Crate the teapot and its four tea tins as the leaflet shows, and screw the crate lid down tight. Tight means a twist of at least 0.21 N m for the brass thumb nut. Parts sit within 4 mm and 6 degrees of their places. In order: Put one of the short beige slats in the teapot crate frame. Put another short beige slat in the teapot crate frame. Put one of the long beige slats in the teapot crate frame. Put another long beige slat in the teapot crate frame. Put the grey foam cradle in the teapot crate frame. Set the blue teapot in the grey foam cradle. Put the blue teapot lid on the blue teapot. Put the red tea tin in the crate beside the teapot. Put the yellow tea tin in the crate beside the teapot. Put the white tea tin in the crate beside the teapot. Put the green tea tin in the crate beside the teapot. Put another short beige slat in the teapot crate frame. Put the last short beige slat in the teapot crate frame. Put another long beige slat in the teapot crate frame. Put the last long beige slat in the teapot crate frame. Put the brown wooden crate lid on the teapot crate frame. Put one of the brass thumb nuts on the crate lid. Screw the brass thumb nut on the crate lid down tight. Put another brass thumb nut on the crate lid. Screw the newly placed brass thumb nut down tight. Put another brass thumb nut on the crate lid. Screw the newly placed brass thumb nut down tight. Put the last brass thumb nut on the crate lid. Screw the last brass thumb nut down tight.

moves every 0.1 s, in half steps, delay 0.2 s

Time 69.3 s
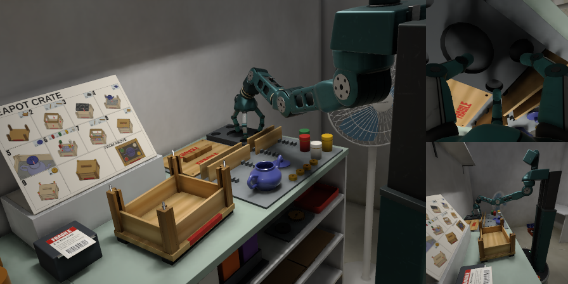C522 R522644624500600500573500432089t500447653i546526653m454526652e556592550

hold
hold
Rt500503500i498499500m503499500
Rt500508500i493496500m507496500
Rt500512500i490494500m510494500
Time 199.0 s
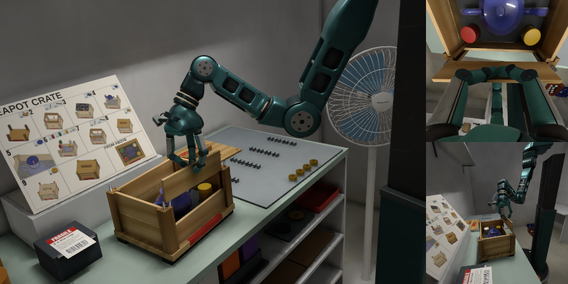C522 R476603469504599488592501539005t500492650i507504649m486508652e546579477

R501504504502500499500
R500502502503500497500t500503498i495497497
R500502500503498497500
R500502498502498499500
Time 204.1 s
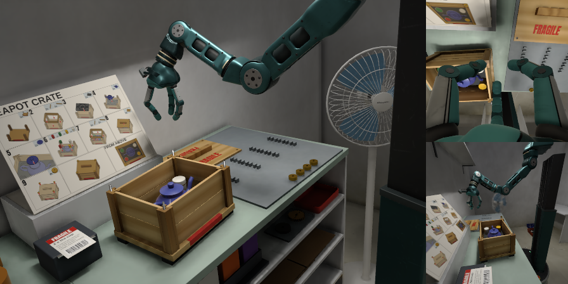C522 R457582544496600505594503533044t500469653i526515653m474515653e525554511

R518458625507504506500
R524458625505504505500
R528458626504502507500
R535460623504502507500
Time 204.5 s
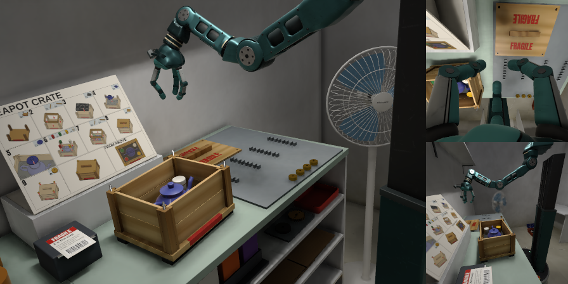C522 R460575567492599508595505531044t500469653i526515653m474515653e526541526

R539460614505504505500
R534468590505504505500
R527478560
R514490530
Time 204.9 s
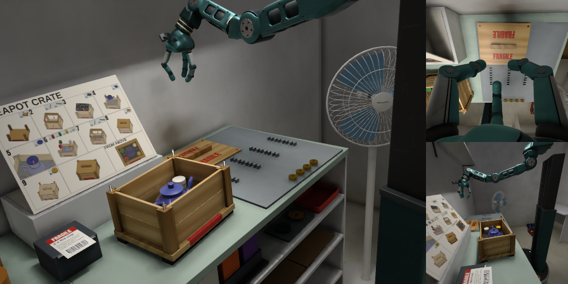C522 R468566592488599511595509529044t500469653i526515653m474515653e531525539

hold
hold
hold
hold
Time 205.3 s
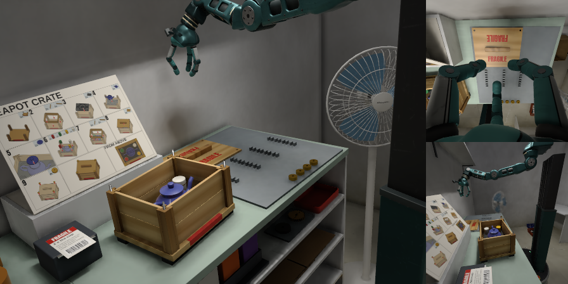C522 R469566595488599512595509529044t500469653i526515653m474515653e532521541

hold
hold
R500506500e500510500
R500516500e500518498
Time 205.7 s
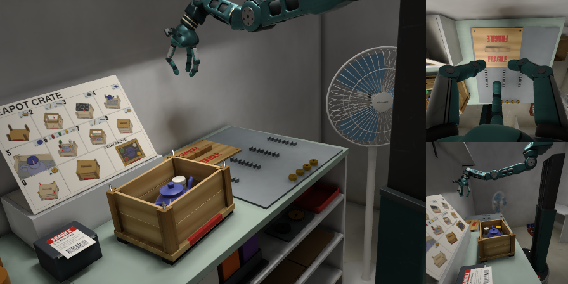C522 R469566595488599512595509529044t500469653i526515653m474515653e532521541

R500526500e500528500
R500532500e500534500
R500542500e500544500
R500548500e500548498
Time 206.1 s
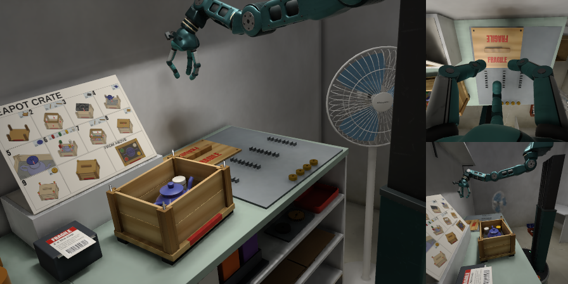C522 R469571595488599512595509529044t500469653i526515653m474515653e532526541

R500556500e500552498
R500560500e500552498
R500552500e500550500
R500548500e500548500
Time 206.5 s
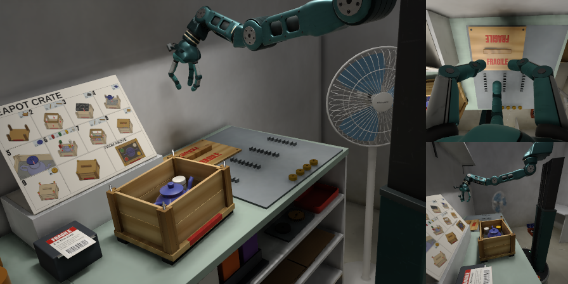C522 R469582595488599512595509529044t500469653i526515653m474515653e532537541

R500544500e500546500
R500546500e500546500
R500544500e500548500
R500546500e500548500
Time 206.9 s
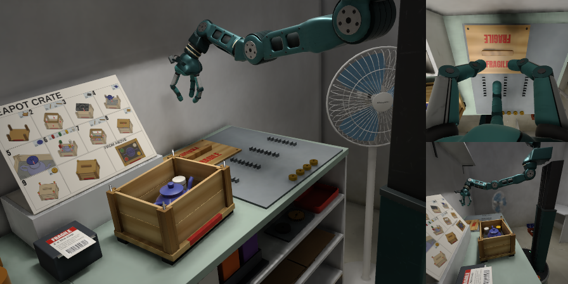C522 R469592595488599512595509529044t500469653i526515653m474515653e532547541

R500546500e500548500
R500548500e500548500
R500546500e500548500
R500546500e500548500
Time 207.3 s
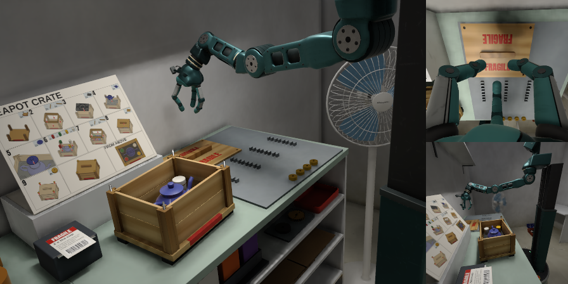C522 R469602595488599512595509529044t500469653i526515653m474515653e532557541

R500546500e500548500
R500548500e500548500
R500548500e500548500
R500548500e500548500
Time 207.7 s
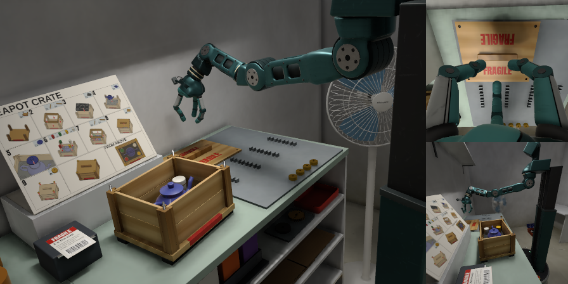C522 R469612595488599512595509529044t500469653i526515653m474515653e532567541

R500548500e500548500
R500546500e500548500
R500546500e500548500
R500544500e500546500
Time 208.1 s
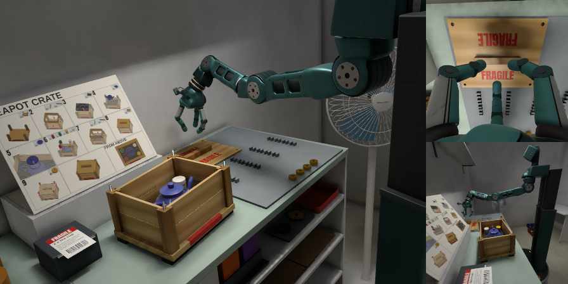C522 R469622595488599512595509529044t500469653i526515653m474515653e532577541

R500546500e500548500
R500544500e500546500
R500538500e500544500
R500528500e500536500
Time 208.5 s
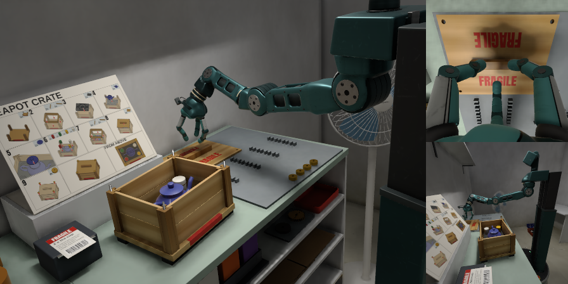C522 R469632595488599512595509529044t500469653i526515653m474515653e532587541

R500520500e502524500
R500512500
hold
hold
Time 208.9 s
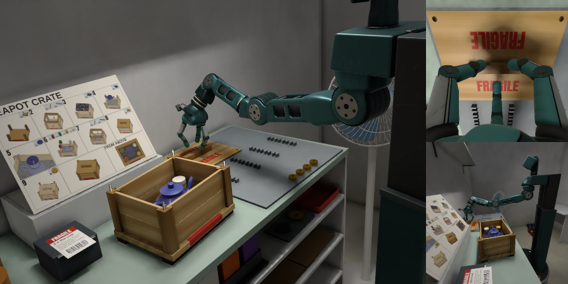C522 R469636595488599512595509529044t500469653i526515653m474515653e532592541

hold
R500520500
R501538502
R501546502
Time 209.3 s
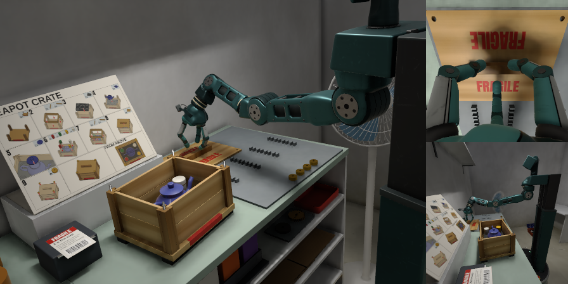C522 R469638595488598512595509529044t500469653i526515653m474515653e532592541

R501540504
R500524502
R500508500
R500508500
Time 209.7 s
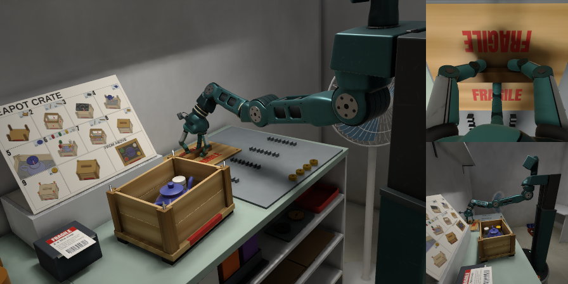C522 R469645595488599512595509529043t500469653i526515653m475514652e532593541

hold
Rt500503500i497498500m501500501
Rt500509500i492496500m506497501
Rt500512500i489494500m509495501
Rt500503499i495497498m503498499
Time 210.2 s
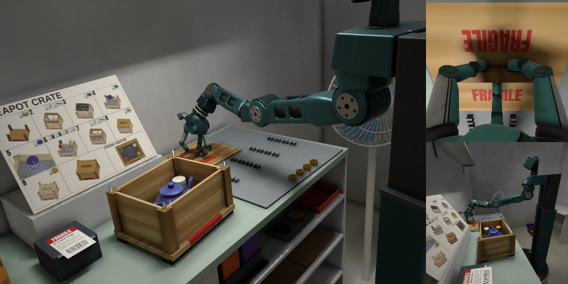C522 R469645595488599512595509529040t500471653i525514653m476514652e532593541

Rt500513494i483490491m516491492
Rt500523487i471483480m528484481
Rt500528484i466481475m534481476
Rt500524486
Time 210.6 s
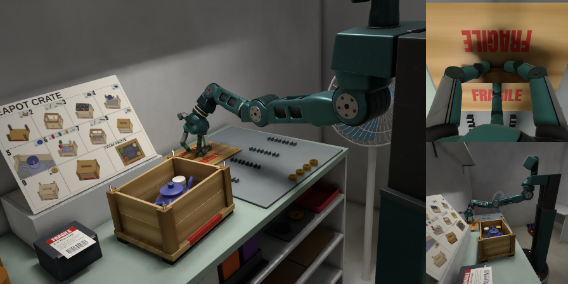C522 R469645595488599512595508529027t500479651i518510652m480512651e532593541

Ri473484479
Rt500518489
hold
hold
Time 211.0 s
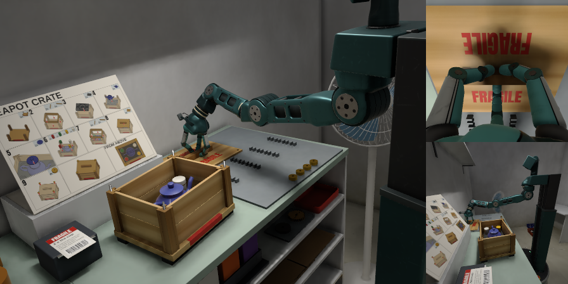C522 R469645595488599511595508529019t500486649i512507649m478513651e532593541

R500502502
R500496502e503508497
R500486502e503498497
R500474502t500515491i478487483m533481480e503486497
R498464501t500508495i486492490m527484486e502474499
R498456501m528484485e500470498
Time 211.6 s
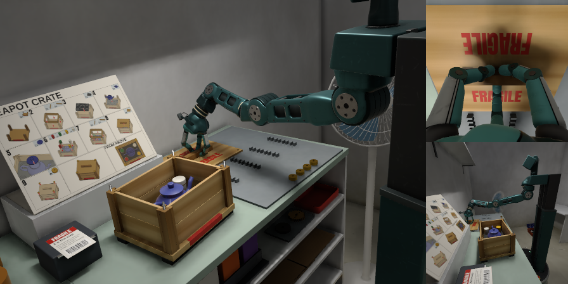C522 R470644595488599511596508528017t500488648i510506648m477513652e532591541

R498454501t500507495i486492489m530483482e502470499
R500460500t500508495i484491488m532481480e500470498
R502464499t500509495i483490487m534481479e500468498
R500458500t500510494i482489486m535480477e502462499
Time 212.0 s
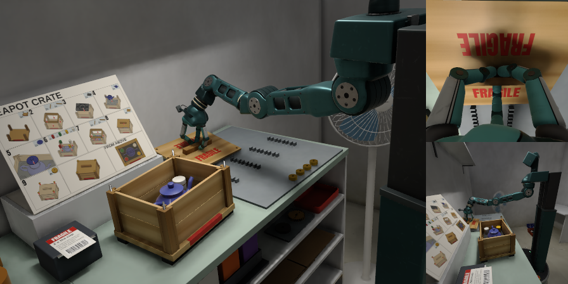C522 R469635595488599512595509529015t500490646i509505647m476514653e532584541

R500460500t500511493i480489484m537479475e500464500
R500464500t500512493i479488483m538478474e500466500
R500468498t500511493e500470498
R500464500e500466498
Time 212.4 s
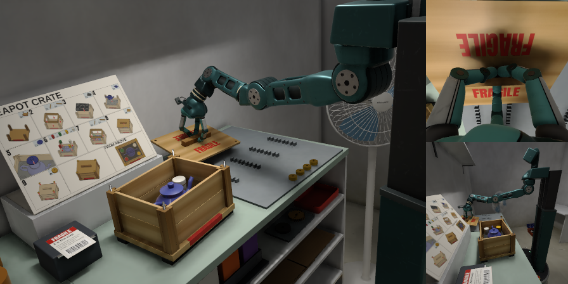C522 R469628595488599512595509529014t500492645i508505647m476514653e532577541

R500466498e500466500
R500464500e502464499
R500464500e502464499
R502464500e500466500
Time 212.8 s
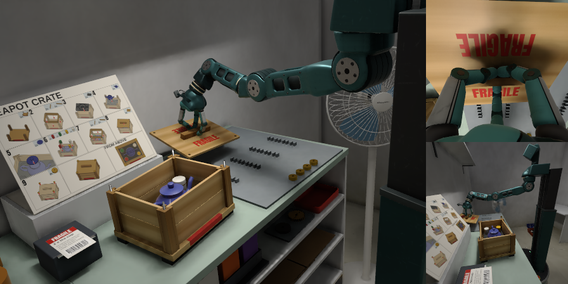C522 R469620595488599512595509529013t500492645i508505647m476514653e532570540

R502466499e500468498
R500460498e500464498
R500460500e500460498
R500460500e502462499
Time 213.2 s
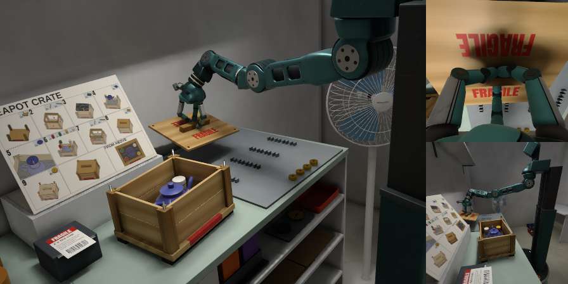C522 R469614595488599512595509529013t500492645i508505647m476514653e532563540

R502464499e500466500
R500462498e500464500
R500464500e502462499
R500460500e500462500
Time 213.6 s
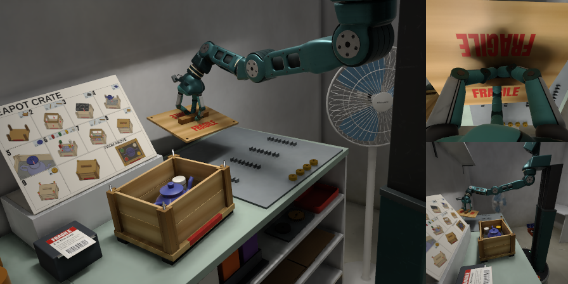C522 R469606595488599512595509529013t500492645i508505647m476514653e532555540

R500462498e500466500
R500462498e500466500
R502464499e500466500
R502462500e500464500
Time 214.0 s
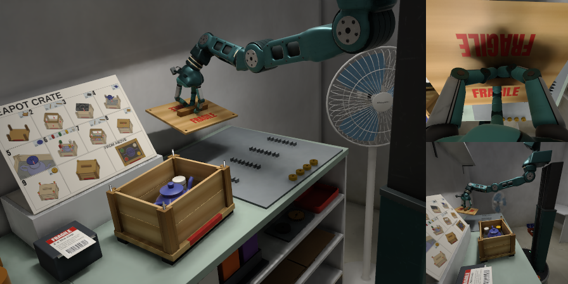C522 R469599595488599512595509529013t500492645i508505647m476514653e532548540

R500466500e502464499
R500464500e502462499
R500458498e500462500
R500460498e500464500
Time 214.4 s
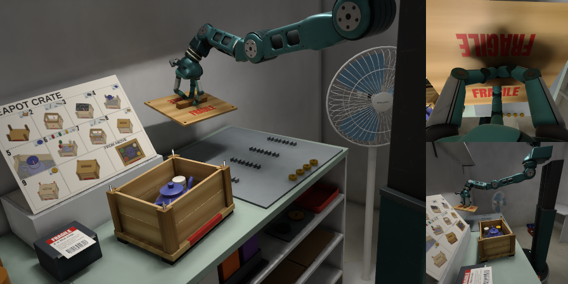C522 R469592595488598512595509529013t500492645i508505647m476514653e532540540

R500464500e502464499
R500464500e500464500
R502464500e500468500
R502468499e500470498
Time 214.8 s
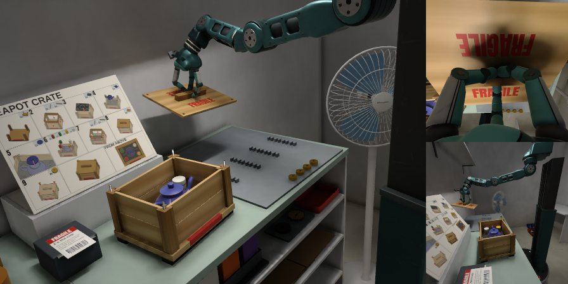C522 R469584595488598512595509529013t500492645i508505647m476514653e532533541

R502468499e500466498
R500468500e500462498
R500474498e500468500
R500482498e500478500
